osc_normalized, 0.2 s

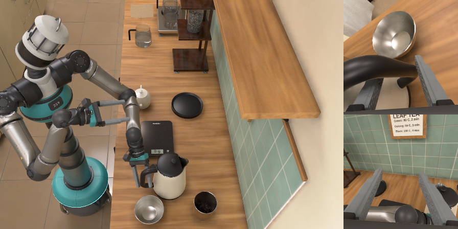R 409 115 438, 41 88 -23, 86 -46 -21, 65. L 560 61 93, 62 -36 -70, -76 -49 -42, 50. Camera 1018 -351 1386, -39 48 -79, 74 67 4

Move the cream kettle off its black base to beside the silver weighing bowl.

[0.215, 0.047, -0.210, -0.162, 0.035, -0.069, -0.51, 0.002, -0.003, 0.002, -0.121, 0.012, 0.084, -0.51]
